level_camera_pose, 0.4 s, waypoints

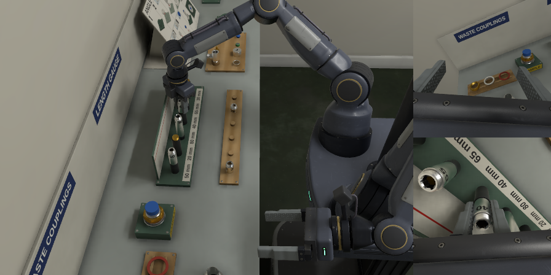R -136 961 1009, 0 100 0, 68 0 -73, 24. L 84 726 395, -97 21 15, 22 43 88, 110. Base. Camera 1047, -4 74 67, 100 5 0
R466740502500600500568500427024 L521681349403521515522543588110 B500500500

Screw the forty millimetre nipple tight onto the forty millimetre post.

R466740502500600500482500402016
